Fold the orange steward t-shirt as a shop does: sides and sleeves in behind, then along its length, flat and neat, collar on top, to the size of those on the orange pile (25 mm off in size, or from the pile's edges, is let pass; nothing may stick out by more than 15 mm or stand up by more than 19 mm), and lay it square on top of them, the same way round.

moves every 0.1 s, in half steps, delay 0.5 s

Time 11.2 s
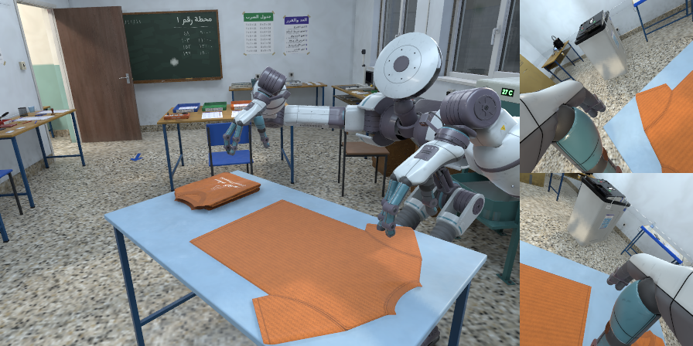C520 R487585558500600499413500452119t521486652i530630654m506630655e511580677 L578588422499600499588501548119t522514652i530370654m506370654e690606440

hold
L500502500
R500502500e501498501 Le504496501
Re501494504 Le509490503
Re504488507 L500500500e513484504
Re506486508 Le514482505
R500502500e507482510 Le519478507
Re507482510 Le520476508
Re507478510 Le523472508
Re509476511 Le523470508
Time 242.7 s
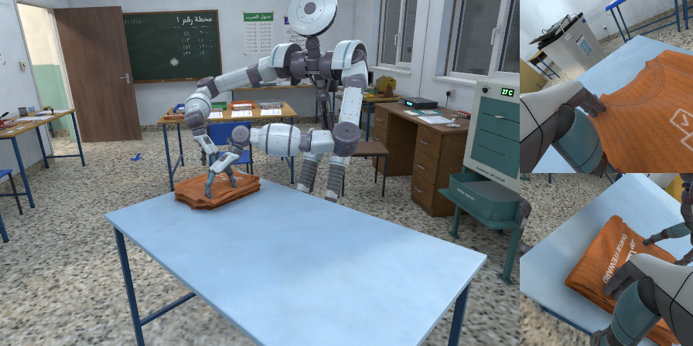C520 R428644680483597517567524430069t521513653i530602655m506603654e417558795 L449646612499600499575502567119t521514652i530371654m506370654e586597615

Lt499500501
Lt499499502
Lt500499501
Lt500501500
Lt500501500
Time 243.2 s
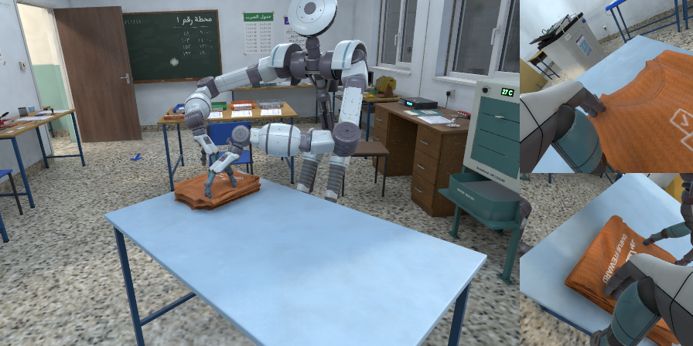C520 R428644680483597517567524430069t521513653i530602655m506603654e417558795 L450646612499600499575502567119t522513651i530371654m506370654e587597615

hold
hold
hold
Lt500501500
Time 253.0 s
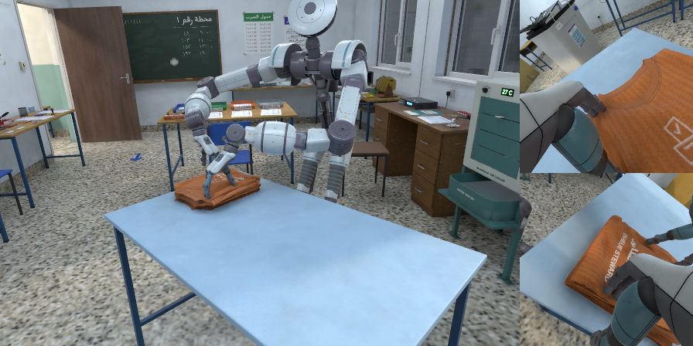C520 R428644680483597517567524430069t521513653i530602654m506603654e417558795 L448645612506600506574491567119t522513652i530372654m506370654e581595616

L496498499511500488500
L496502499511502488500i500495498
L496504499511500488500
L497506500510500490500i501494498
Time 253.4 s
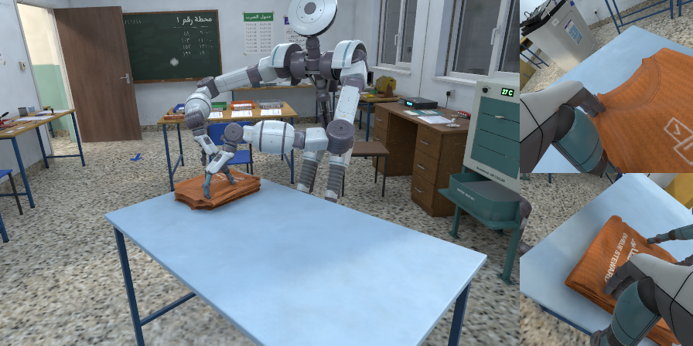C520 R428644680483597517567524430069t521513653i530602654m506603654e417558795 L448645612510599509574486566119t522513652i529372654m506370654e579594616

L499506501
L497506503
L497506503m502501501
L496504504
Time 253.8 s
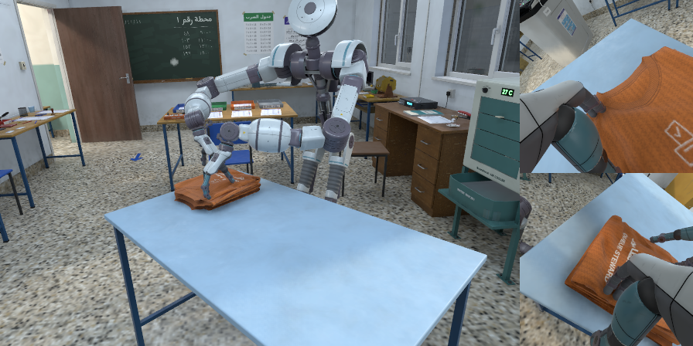C520 R428644680483597517567524430069t521513653i530602654m506603654e417558795 L447643611517597515572477565119t522513652i529372654m505370654e575592616

L494504506i500501500
L493504507
L493504507i500501501
L492504509i500501501m502500501
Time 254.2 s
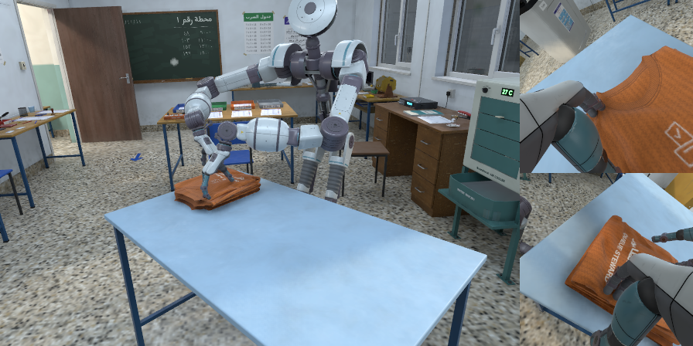C520 R428644680483597517567524430069t521513653i530602654m506603654e417558795 L447643611518597516572476565119t522513652i530367652m505370654e573591616

L492504509i500502501
L490504510i500503501m503499501
L492504511i500502501
L490504513i500501500
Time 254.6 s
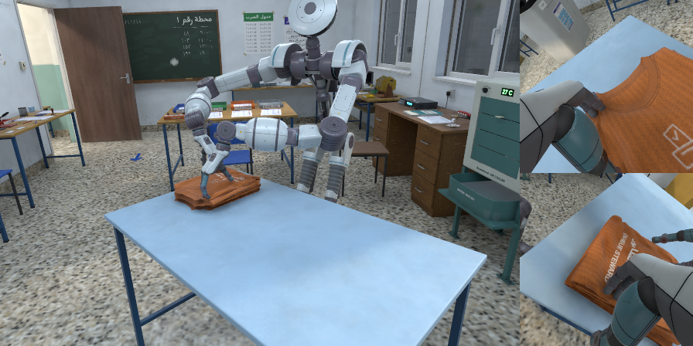C520 R428644680483597517567524430069t521513653i530602654m506603654e417558795 L446643613519597516572475565119t522514652i530367652m505371654e572591617

L490504513
L492504511
L493504510m502498500
hold
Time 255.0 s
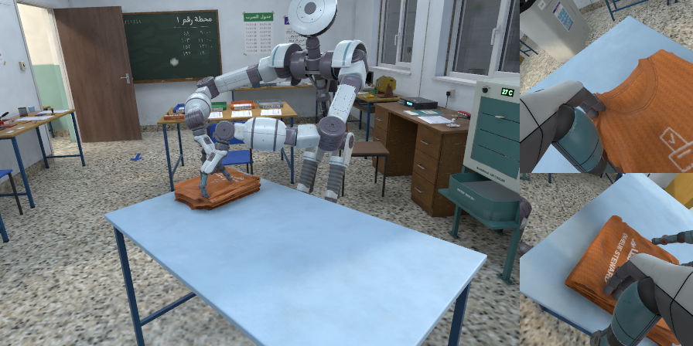C520 R428644680483597517567524430069t521513653i530602654m506603654e417558795 L445643614519597516572475565119t522514652i530370654m506371655e570591617

L496504504m501498499
hold
hold
hold
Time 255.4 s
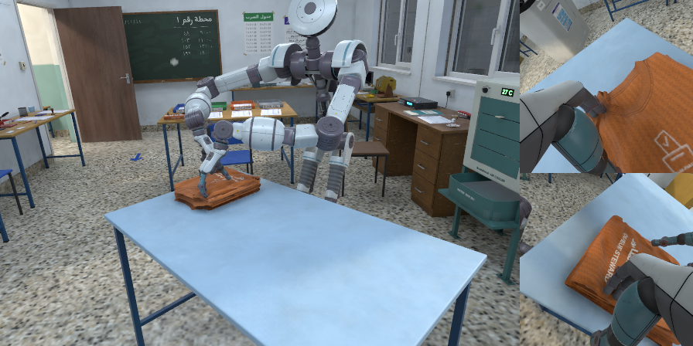C520 R428644680483597517567524430069t521513653i530602654m506603654e417558795 L443642616519597516572475565119t522514652i530375655m506370655e569591618

Li500494498
Li500493498
hold
hold
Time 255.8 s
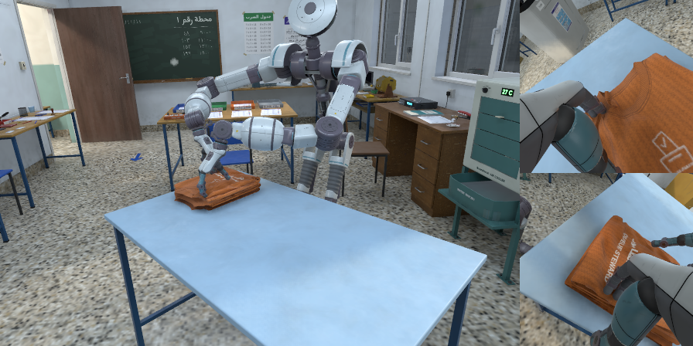C520 R428644680483597517567524430069t521513653i530602654m506603654e417558795 L443643616519597517572475565119t522514652i530375655m506370654e568591619

hold
hold
Lm500499500
Li500501500
hold
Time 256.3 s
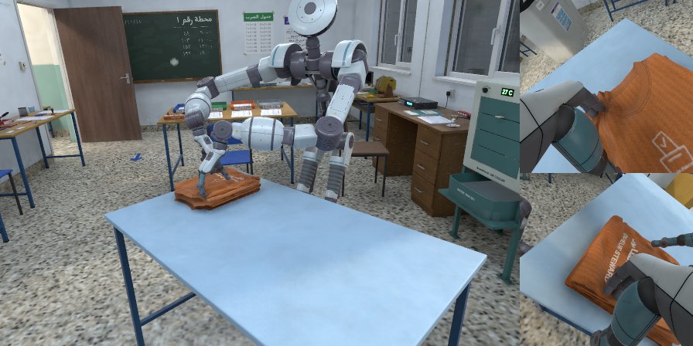C520 R428644680483597517567524430069t521513653i530602654m506603654e417558795 L443643616519597517572475565119t522514652i530369653m506370654e568591619

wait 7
Lm501499501
hold
hold
Lm502499500
hold
hold
hold
hold
hold
Lm501498499
hold
hold
hold
hold
L500500500
hold
L500498500m501499501
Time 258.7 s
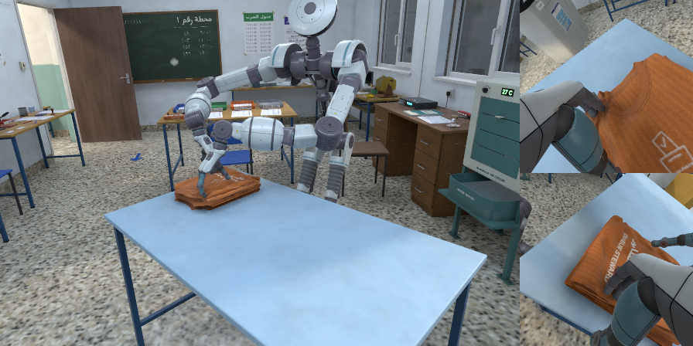C520 R428644680483597517567524430069t521513653i530602654m506603654e417558795 L443643616519597517572475565119t522514652i530370653m506369654e568591619

L500496500
L500496500
L500498500
hold
Lm500501500
L500500500
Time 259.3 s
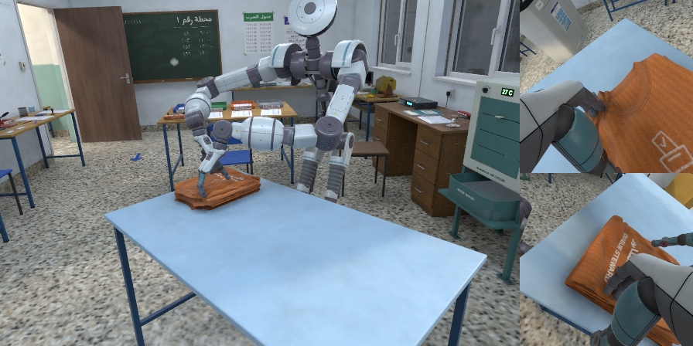C520 R428644680483597517567524430069t521513653i530602654m506603654e417558795 L443642616519597517572474565119t522514652i530370653m506369655e568591618

Lm499501500
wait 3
L501502499
Lm500501499
L503502497
L503500497
L504500496
L504500496
L506502494
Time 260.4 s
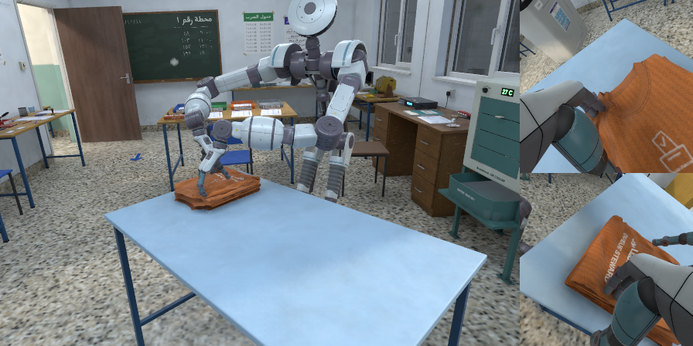C520 R428644680483597517567524430069t521513653i530602654m506603654e417558795 L443642616519597517572474564119t522514652i530370653m506370655e568591618

L504500496m500500501
L504500496
L504500496
L504502496
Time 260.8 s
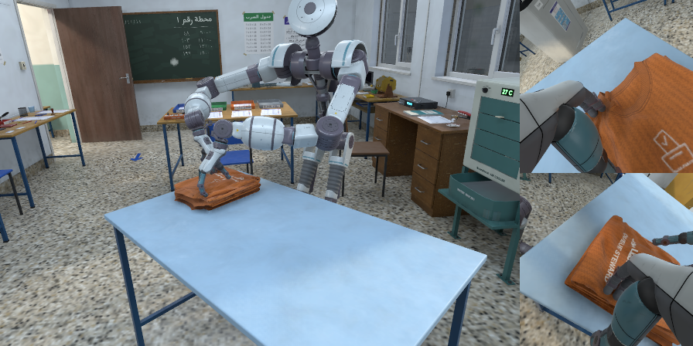C520 R428644680483597517567524430069t521513653i530602654m506603654e417558795 L444642615519597517572474564119t522514652i530370653m506370654e569591618

L504500496
L504500496
L504500496
L503500497
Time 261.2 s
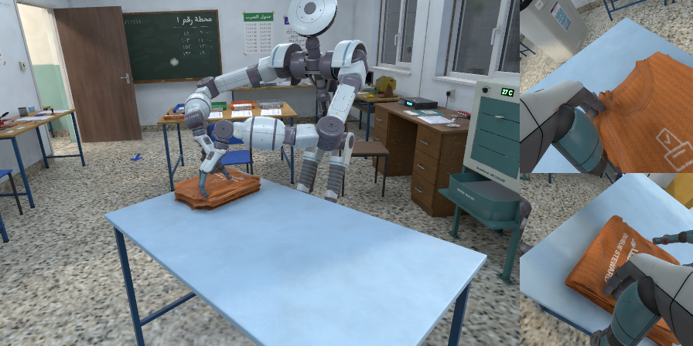C520 R428644680483597517567524430069t521513653i530602654m506603654e417558795 L445642614519597517572474564119t522514652i530370653m506370655e570591617

hold
L501500499
hold
hold
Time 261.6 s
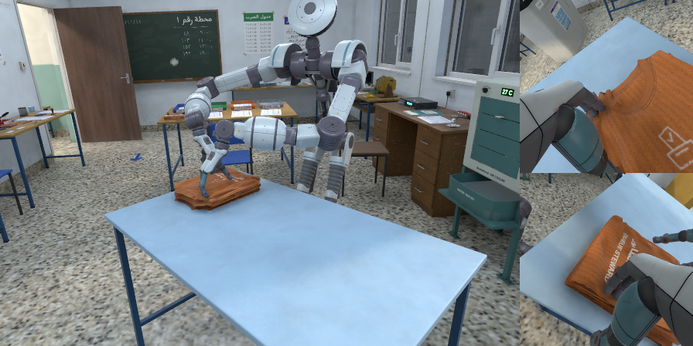C520 R428644680483597517567524430069t521513653i530602654m506603654e417558795 L445642613519597517572474564119t522514652i530370653m506370655e571591617

hold
Lm500499500
hold
hold
hold
hold
hold
Lm499500499
hold
hold
hold
hold
hold
Lm500500501
hold
hold
hold
Lm501500500
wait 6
Lm499500500
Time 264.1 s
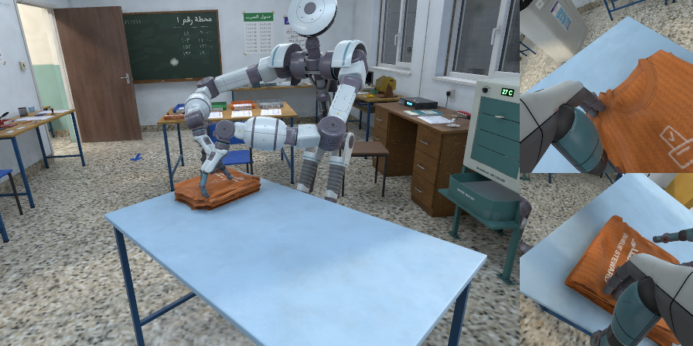C520 R428644680483597517567524430069t521513653i530602654m506603654e417558795 L446642613519597517572474564119t522514652i530370653m506370655e571591617

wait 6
L503500497
L504500496m500500499
L506500494
L504500496
L503500494
L503500494
L504500493m500500501
L506500494
L504500496
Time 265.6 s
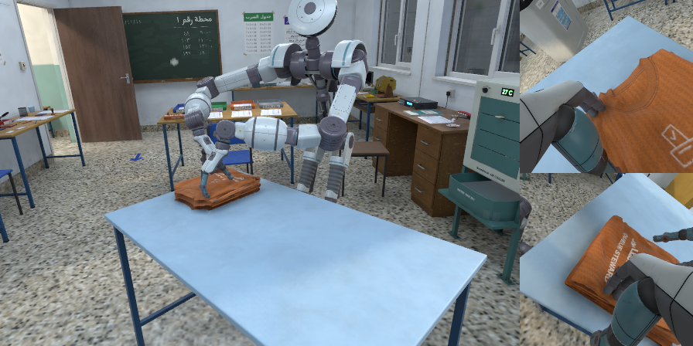C520 R428644680483597517567524430069t521513653i530602654m506603654e417558795 L447641612519597517572474564119t522514652i530370653m506370654e572591617

L504500496
hold
hold
hold
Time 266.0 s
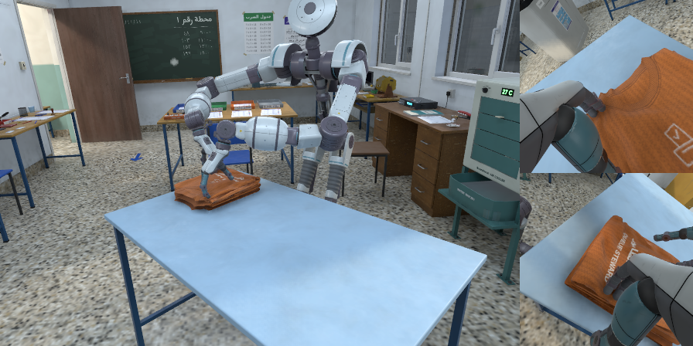C520 R428644680483597517567524430069t521513653i530602654m506603654e417558795 L447641611519597517572474564119t522514652i530370653m506370654e572591616

hold
hold
L501500499
Lm501500500
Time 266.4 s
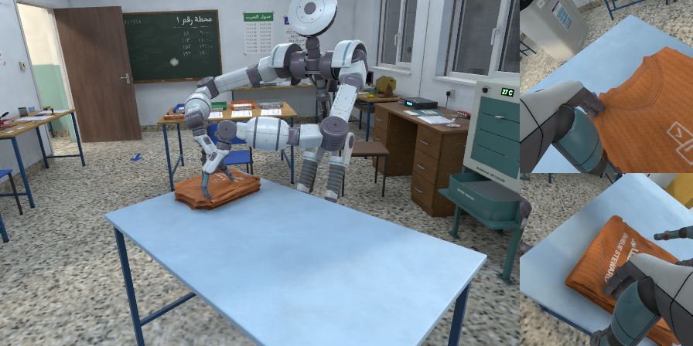C520 R428644680483597517567524430069t521513653i530602654m506603654e417558795 L448641611519597517572474564119t522514652i530370653m506370655e573591616

hold
hold
hold
Lm499500500
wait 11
Lm500500499
hold
hold
hold
Lm500500501
hold
hold
hold
hold
hold
hold
hold
L500502500
hold
L501502499
L503502497
hold
L503502497m499499499
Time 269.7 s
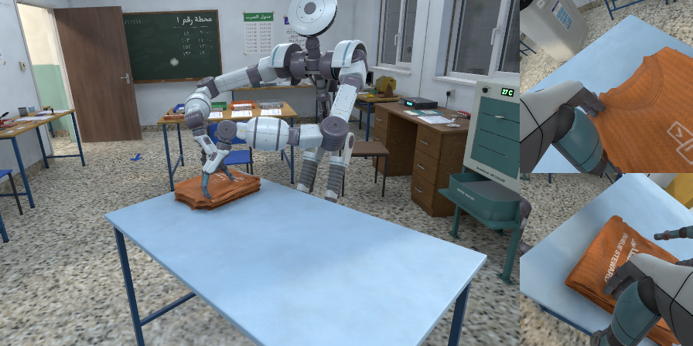C520 R428644680483597517567524430069t521513653i530602654m506603654e417558795 L448641610519597517572474564119t522514652i530370653m506370655e573591616

L504500496
L504500496
L504500496
L504500496
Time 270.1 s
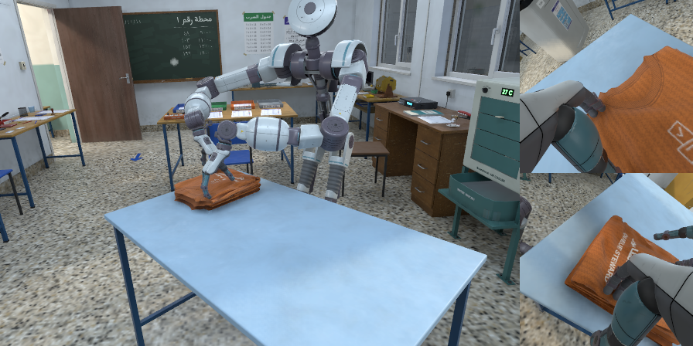C520 R428644680483597517567524430069t521513653i530602654m506603654e417558795 L448642610519597517572474564119t522514652i530370653m506370655e573591616

L503500494
L503500494m500500501
L503502494
L504502496m500501501
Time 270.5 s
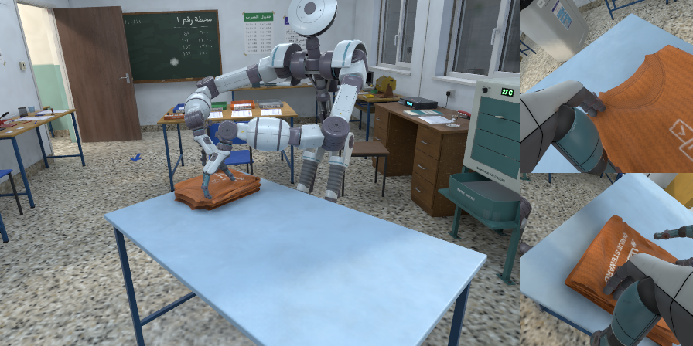C520 R428644680483597517567524430069t521513653i530602654m506603654e417558795 L449642609519597517572474564119t522514652i530370653m505369654e574591616

hold
L501500499
hold
hold
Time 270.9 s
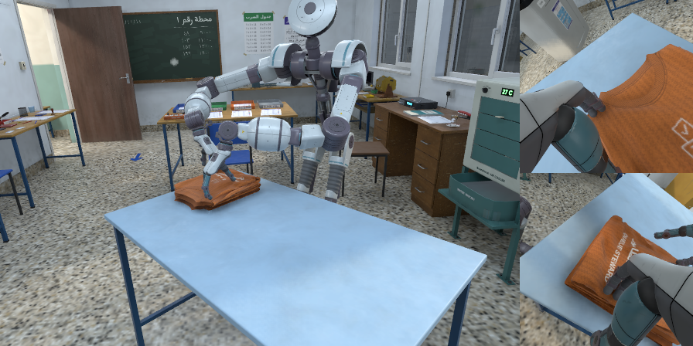C520 R428644680483597517567524430069t521513653i530602654m506603654e417558795 L450642608519597517572474564119t522514652i530370653m506369654e575591615

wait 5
Lm500500499
hold
hold
hold
L500498500m500499500
L500494500
L500488500
L501486499m500500501
L500484500
L500484500
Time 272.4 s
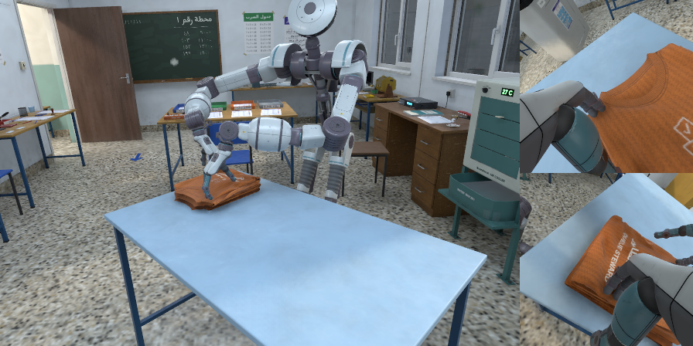C520 R428644680483597517567524430069t521513653i530602654m506603654e417558795 L450642608519597517572474564119t522514652i530370653m506370654e575591615

L500484500499500501500
L504486499497500503500
L508488500494500506500
L516488501493498507500e529500490
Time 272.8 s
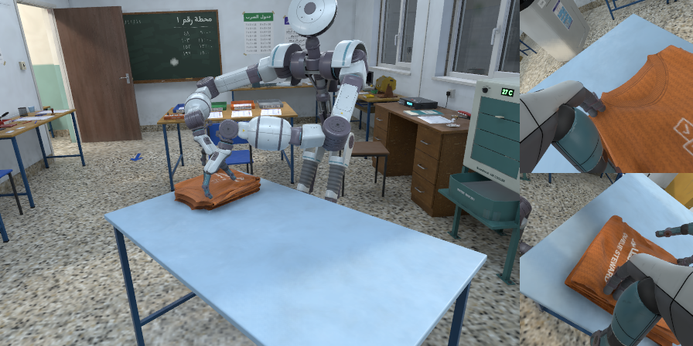C520 R428644680483597517567524430069t521513653i530602654m506603654e417558795 L450640608519597517572474564119t522514652i530370653m506369654e575590615

L523488502493498507500
L530488498493498507500
L534492499496500507500
L538492498496500507500
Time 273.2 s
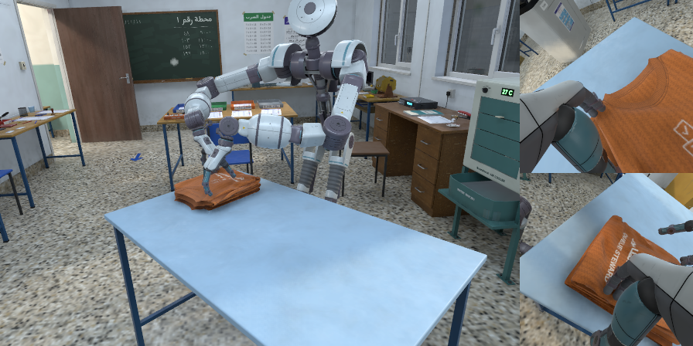C520 R427644680483597517567524430069t521513653i530602654m506603654e417558795 L451636608517597515572477565119t522514652i530370653m506369655e577590614

L542492499494500506500
L548494499493498507500
L548494499493498507500
L544496498494498506500
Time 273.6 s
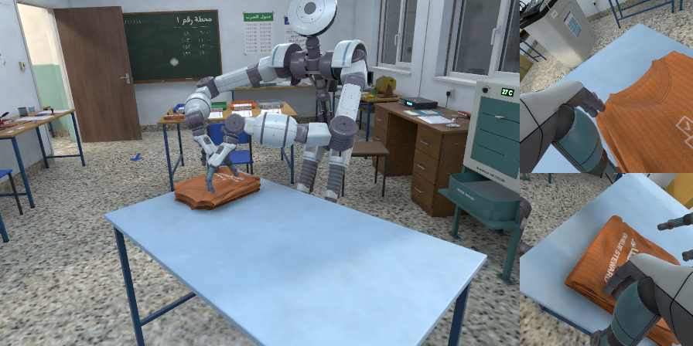C520 R428644680483597517567524430069t521513653i530602654m506603654e417558795 L456634608512599511573484567119t522514652i530370653m506369655e585591611

L535498498
L524498498499500501500e527496492
L513500498
hold
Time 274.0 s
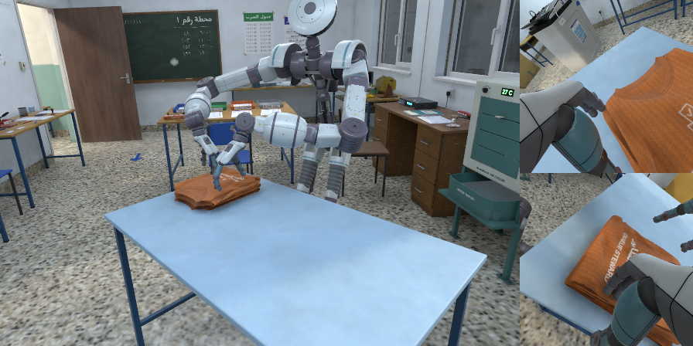C520 R427644680483597517567524430069t521513653i530602654m506603654e417558795 L463633607507600507573490568119t522514652i530370653m506369655e596593610

L501500499500500500500
hold
hold
hold
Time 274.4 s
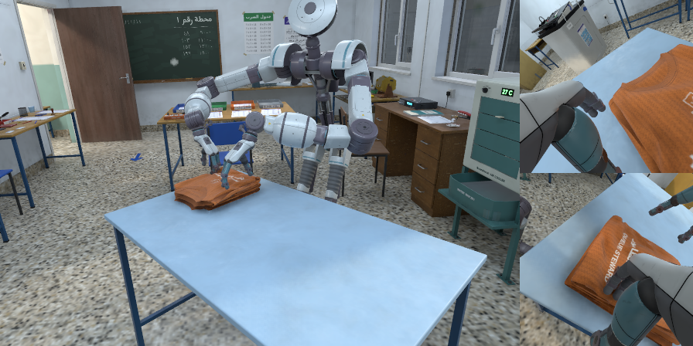C520 R428644680483597517567524430069t521513653i530602654m506603654e417558795 L470632607504600505573494568119t522514652i530370653m506369655e602593609

hold
hold
hold
hold
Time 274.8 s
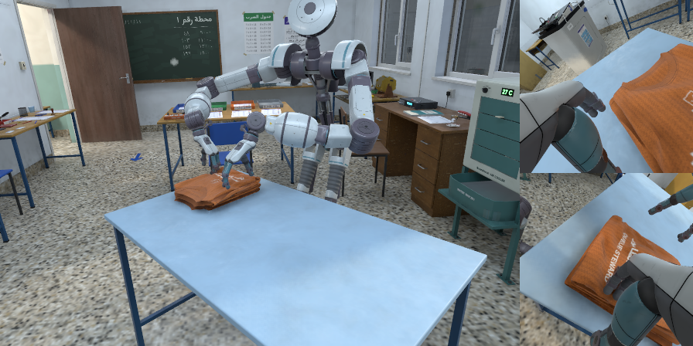C520 R428644680483597517567524430069t521513653i530602654m506603654e417558795 L470632606504600505573494568119t522514652i530370653m506369655e603593609

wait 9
L499500504
L496500507
L493502513499500501500
L488502519
L482504527497502503500
L478506534497502503500
L478510537497502503500
L478510537497502503500
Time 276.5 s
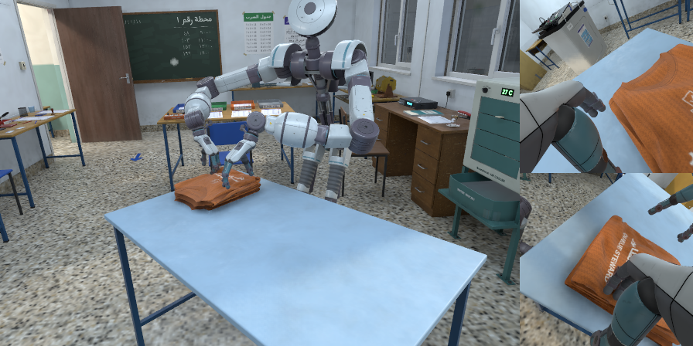C520 R428644680483597517567524430069t521513653i530602654m506603654e417558795 L470632607504600505573494568119t522514652i530370653m506369655e602593609

L481510534496502504500
L482510530496502504500e487508507
L486510526497502503500
L488512521497502503500
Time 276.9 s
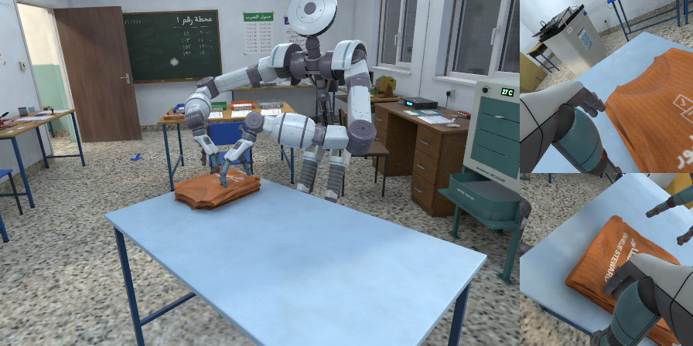C520 R428644680483597517567524430069t521513653i530602654m506603654e417558795 L466633614502600503574497568119t522514652i530370653m506369655e598595611

L490516519497502503500
L493516516496502504500
L496518513
L499522513499502504500
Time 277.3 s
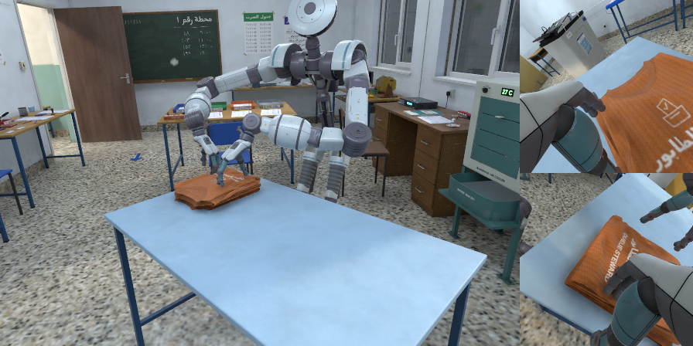C520 R428644680483597517567524430069t521513653i530602654m506603654e417558795 L462635620500600500575500567119t522514652i530370653m506369655e596597613

L500522508497500506500
L502520507496500504500
L501518504497500503500
L501516501497500503500
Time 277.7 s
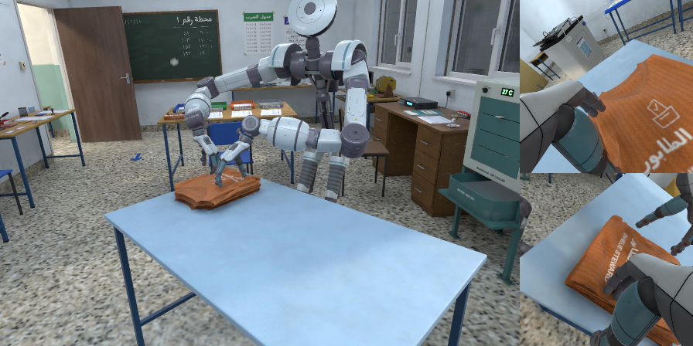C520 R428644680483597517567524430069t521513653i530602654m506603654e417558795 L460638623498600498575503566119t522514652i530370653m506369655e595600615

L501514499497500503500
L501510499497500503500
L501506499
L503504500499500501500
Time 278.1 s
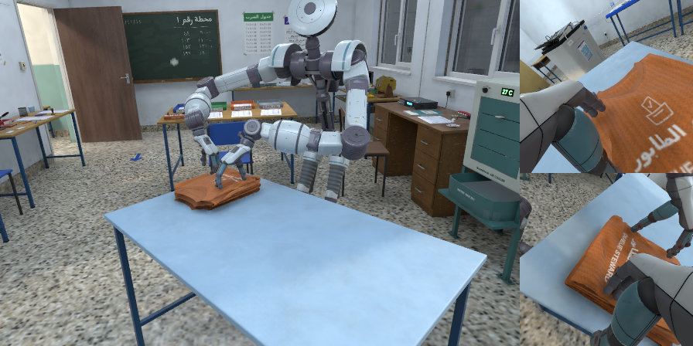C520 R428644680483597517567524430069t521513653i530602654m506603654e417558795 L460642624495600496575506565119t522514652i530370653m506369655e597602617

hold
L501502499499500501500
hold
hold
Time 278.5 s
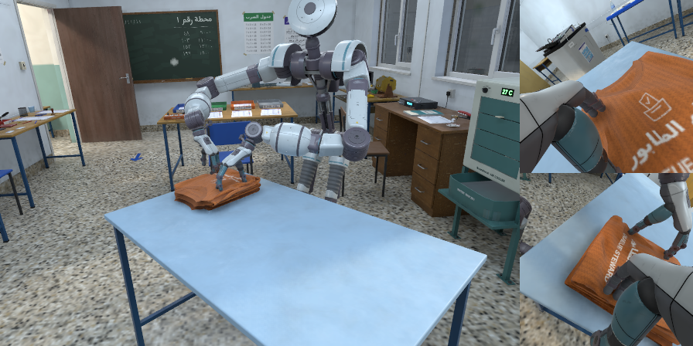C520 R428644680483597517567524430069t521513653i530602654m506603654e417558795 L460644624493600494575509565119t522514652i530370653m506369655e598604617

hold
hold
Lt499500500
hold
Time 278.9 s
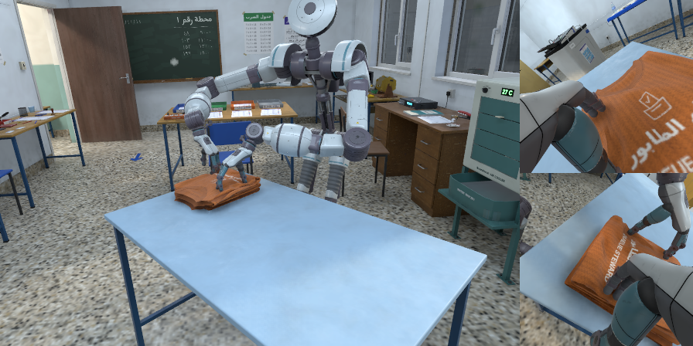C520 R428644680483597517567524430069t521513653i530602654m506603654e417558795 L461645624492600494575510565119t522514652i530370653m506369655e599604618

hold
hold
L500504500503500497500t500501500
L499506499506500494500
L497506497506500494500e489490495
L497504500506500494500
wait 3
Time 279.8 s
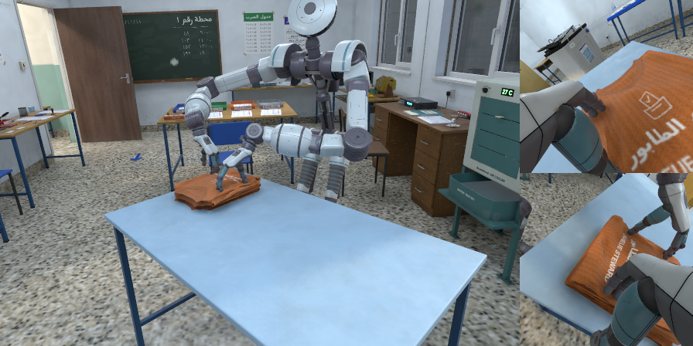C520 R428644680483597517567524430069t521513653i530602654m506603654e417558795 L461645624494600495575507565119t522514652i530370653m506369655e598604617

hold
hold
hold
L499502499501500499500
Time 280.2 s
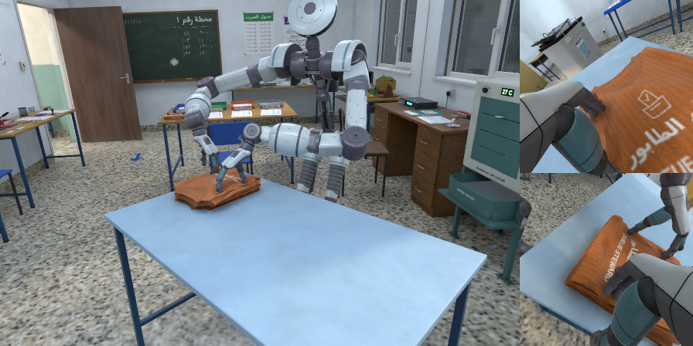C520 R428644680483597517567524430069t521513653i530602654m506603654e417558795 L461646624497600498575504566119t521514652i530370653m506369655e597602617

L499502499503500497500
Lt499500500
hold
Lt500499500
Lm500501499
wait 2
